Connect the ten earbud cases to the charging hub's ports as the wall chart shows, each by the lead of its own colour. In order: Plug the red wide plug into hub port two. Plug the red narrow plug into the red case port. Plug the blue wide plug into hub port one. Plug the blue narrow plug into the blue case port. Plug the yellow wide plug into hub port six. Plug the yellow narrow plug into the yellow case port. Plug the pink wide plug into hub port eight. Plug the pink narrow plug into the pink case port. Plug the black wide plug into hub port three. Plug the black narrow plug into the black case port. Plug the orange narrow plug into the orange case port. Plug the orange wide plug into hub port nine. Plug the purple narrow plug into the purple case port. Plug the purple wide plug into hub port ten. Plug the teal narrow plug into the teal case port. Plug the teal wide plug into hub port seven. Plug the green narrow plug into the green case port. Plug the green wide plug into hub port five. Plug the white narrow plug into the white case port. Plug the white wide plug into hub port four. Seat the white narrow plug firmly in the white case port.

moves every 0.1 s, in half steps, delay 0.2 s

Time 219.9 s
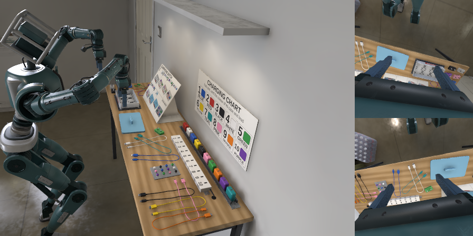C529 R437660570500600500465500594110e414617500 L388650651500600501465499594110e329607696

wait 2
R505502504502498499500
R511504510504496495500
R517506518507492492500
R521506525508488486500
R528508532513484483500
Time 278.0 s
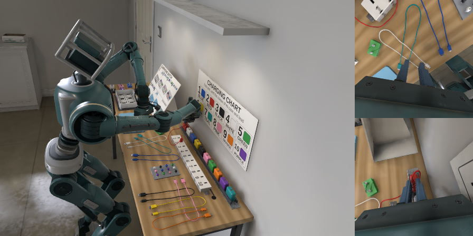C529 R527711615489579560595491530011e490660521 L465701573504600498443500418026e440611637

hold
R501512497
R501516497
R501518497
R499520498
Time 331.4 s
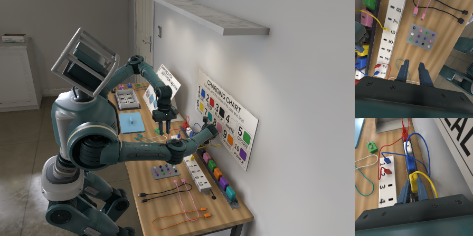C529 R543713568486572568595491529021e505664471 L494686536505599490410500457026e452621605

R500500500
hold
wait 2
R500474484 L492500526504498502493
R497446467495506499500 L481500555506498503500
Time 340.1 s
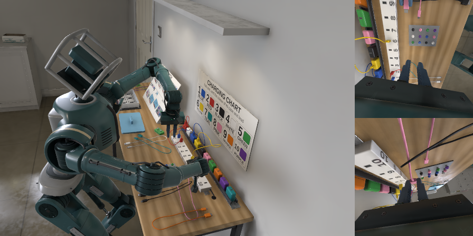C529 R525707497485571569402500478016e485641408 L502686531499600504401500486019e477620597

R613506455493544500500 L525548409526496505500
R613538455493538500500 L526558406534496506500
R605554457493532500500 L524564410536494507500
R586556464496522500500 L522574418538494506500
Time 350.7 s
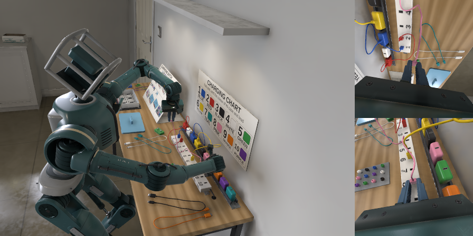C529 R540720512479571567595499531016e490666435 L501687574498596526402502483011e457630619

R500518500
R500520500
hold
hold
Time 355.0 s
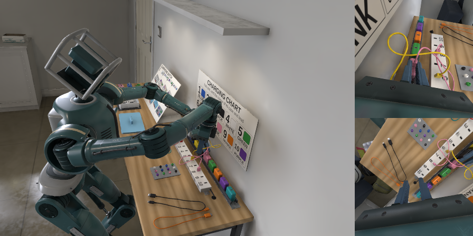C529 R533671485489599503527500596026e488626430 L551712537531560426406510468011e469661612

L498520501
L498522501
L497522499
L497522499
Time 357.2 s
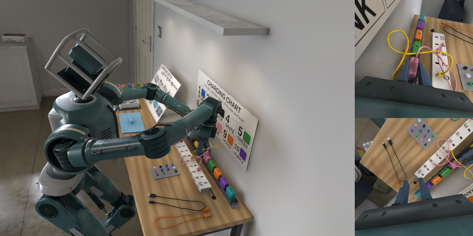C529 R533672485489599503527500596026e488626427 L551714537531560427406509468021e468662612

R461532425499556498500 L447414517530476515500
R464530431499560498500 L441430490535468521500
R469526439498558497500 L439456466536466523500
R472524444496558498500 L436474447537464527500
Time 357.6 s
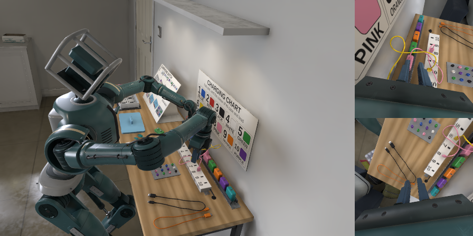C529 R526678470492600506558500581019e481626407 L542699542534572440409508459021e462646619

R468524442497562499500 L431484429539460531500
R467524440497568499500e460498443 L425492414539458535500
R467524440497568499500e457496446 L420500406538458538500
R467524443496568500500e457498451 L420506403536458542500
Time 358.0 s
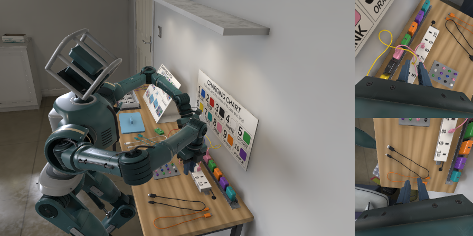C529 R520683458497600507587500549019e473627394 L528694530530591471422506437021e474632606

R468526445496568500500 L422512398532458544500
R469524444496568500500 L421514393527460547500
R468526445496568500500 L420518391524460549500
R465526444496570500500 L421524393521462548500
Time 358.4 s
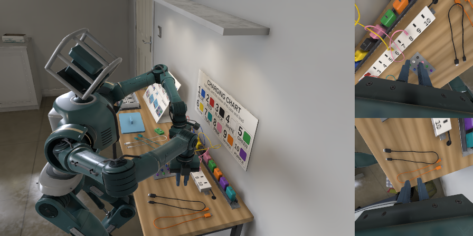C529 R513688446500600505600500501019e464627384 L511695510505600501443504418021e489625576

R464528442497570502500 L422534390518462547500
R464528438497568502500e448512463 L425546396513464546500
R461530433497568502500 L433562405509468543500e505576402
R460532431497562502500 L447574425506474534500e499572422
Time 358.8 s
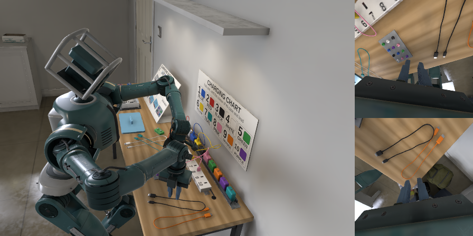C529 R505694434501600502588500453019e454631376 L495700488469594513467502406021e494635549

R463530433497550502500 L465578451502486520500
R472524449497534502500 L481564476
R486512476498516501500 L495536491
L501514497
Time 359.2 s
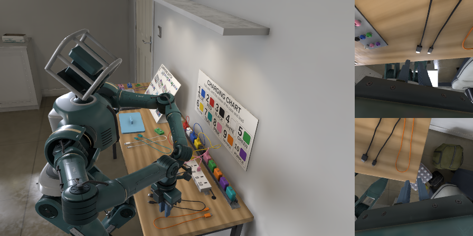C529 R498700420500600500562500422019e442636369 L485715474448585511481501402021e494648537

R500500500 L503504501
hold
hold
L503510501503498517503
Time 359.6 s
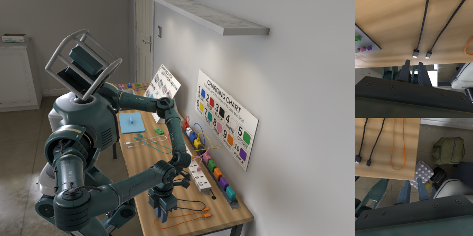C529 R496701418500600500559500419019e441636368 L485718473449585510481500402021e494649537

L503520501505498532500
L500526500506498534500
L499528498504500527500
L499528498503500517500
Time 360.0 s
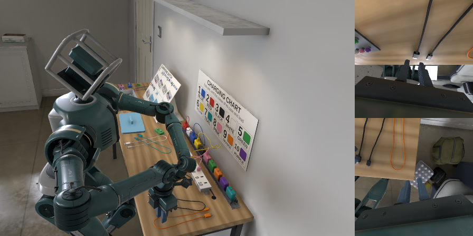C529 R497701418500600500559500419019e441636369 L485721473435575512482500402024e492657532

L500526500
L501520502
L500516500500500500500
L502510499
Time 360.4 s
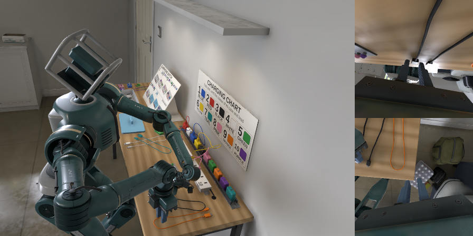C529 R497701418500600500559500420019e441636369 L485727473430570513482500402024e490663528

hold
hold
L500502500499500498476
hold
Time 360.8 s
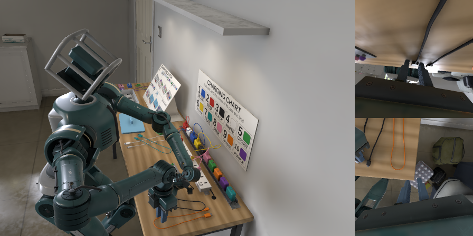C529 R496701419500600500559500420019e441636369 L485727473429569513482500402025e490664528

L501500497
hold
hold
hold
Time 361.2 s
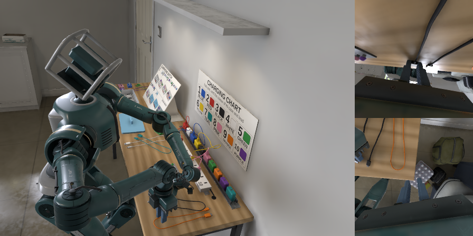C529 R496701418500600500559500420019e441636369 L485727473430570513482500402016e490664528

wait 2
R492500530498506504500 L503470505501496497500
R483498566494516510500 L510442513499492494500
R473500601489530520500e595462556 L531424533498478480500
R469504618487542529500e615456581 L548426555499466470500
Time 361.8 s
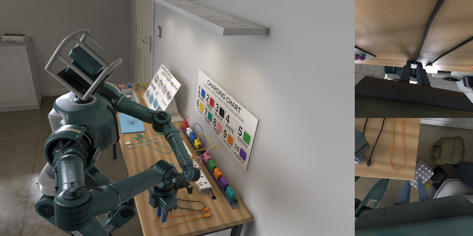C529 R496701422498600499557500418019e447634371 L486723473430571512484500401016e492659532

R470512619485552534500 L567444575499456463500
R470520610485556539500 L576470587501456462500
R472532599492558542500 L582494593505458465500
R478544589495556540500 L582506593506464471500
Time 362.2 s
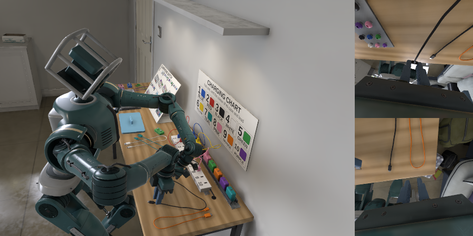C529 R490703446476597493529500404019e470629389 L496711486447585495509500400016e496643557

R484558565499544531500 L570514580506476478500
R492564542501530522500 L555514563505486485500
R495546519503516512500 L532510535503494494500
R499522505
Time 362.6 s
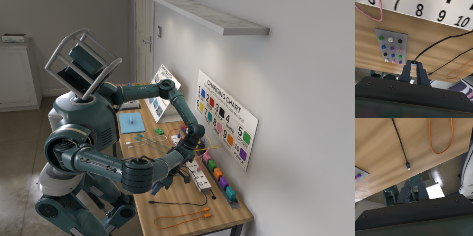C529 R485713462451587503494500400019e480638400 L512712504466593489531500405016e493638572

hold
hold
hold
R503512498502496515500
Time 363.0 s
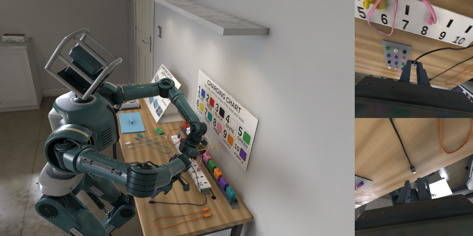C529 R485717464448585506489500401019e480640400 L515713506468594489533500405016e493639573

R504524495502494531500
R504532495502494536500
R502530496503494529500
R502526499502496515500
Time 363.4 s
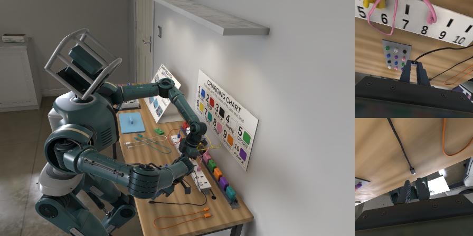C529 R486721463437577505492500400019e484647405 L515713506468594489532500405016e493639573

R500524500500498507500
R500520500
R500518500
hold
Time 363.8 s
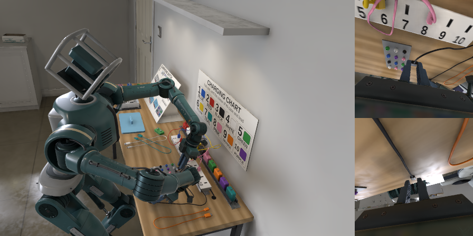C529 R486726463428570504494500400019e485652408 L515713506468594489532500405016e493639573

R500504500
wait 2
R500502500500500500481
hold
R500500500
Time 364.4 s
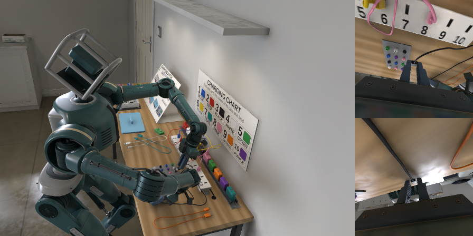C529 R486727463428570504494500400018e485653409 L515713506468594489532500405016e493639572

hold
hold
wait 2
R497470499e499474494 L494470501
R496436500501498497500 L487438505501502497500
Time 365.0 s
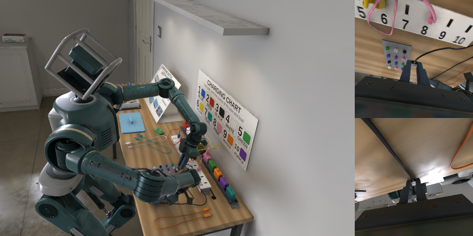C529 R486727463428570504494500400011e485653409 L515713506468594489532500405016e493639573

R490404499500490488500 L482408508503516489500
R486388499500480479500 L482392513505530481500e478422513
R480382498499470470500 L487388517506540471500
R476382498499462463500 L494392525506546466500
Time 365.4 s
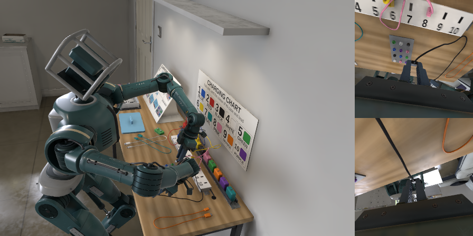C529 R484710463434575499501500400011e483640405 L512696508474596494522499402016e490628576

R473384497505458460500 L503404529502550464500
R477386497508456458500 L513412530499552463500
R488392495513454458500 L523422535495552464500
R505404493515454459500 L533432541491550466500
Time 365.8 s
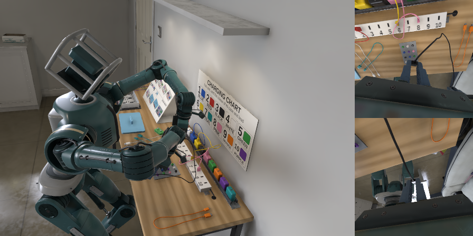C529 R479685462461591486530498405011e475621401 L512675513499600500487500401016e482615582

R544428488518454459500e457470465 L550440550489550465500
R579456484520456463500e468494465 L563450556487550466500
R592490483516466472500 L570466556487540473500
R584514486512478481500 L566482550490528483500
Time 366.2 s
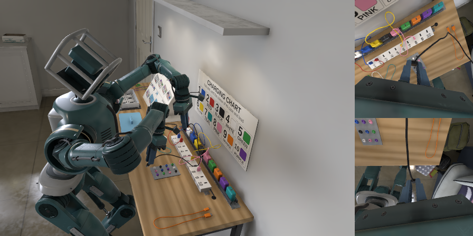C529 R487669460494599491559496419011e466614394 L522662523522597488452500412016e475615596

R555516491507488492500 L543492530495514491500
R521506497502496496500 L515496510498506497500
L500498500
hold
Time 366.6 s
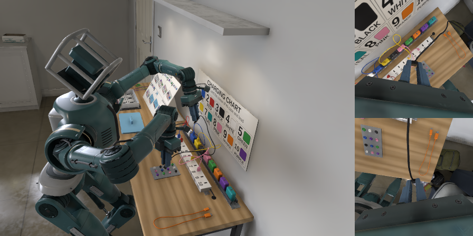C529 R498671458503600496567495426011e466618391 L531659530527594480441500420016e473619602

R500502500
hold
hold
B500500505
